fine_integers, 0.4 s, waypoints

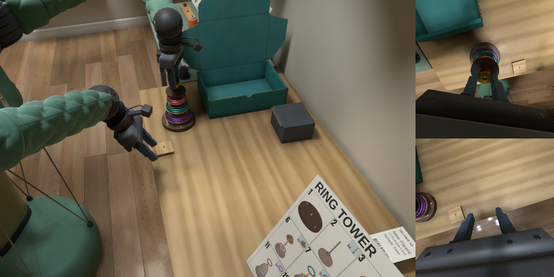R 661 -16 124, 46 16 -87, 32 -95 0, 48. L 658 263 168, 0 0 -100, -5 -100 0, 28. Base. Camera 963 -679 816, -15 72 -68, 98 18 -2
66117,-1638,12441,-29213,-4872,-7668,4840,65810,26312,16838,-31393,724,-57,2833,0,0,0

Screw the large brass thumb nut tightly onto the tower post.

66130,-1610,12446,-29213,-4874,-7670,4840,65796,26321,16784,-29020,11826,-50,1840,-6,3,-3
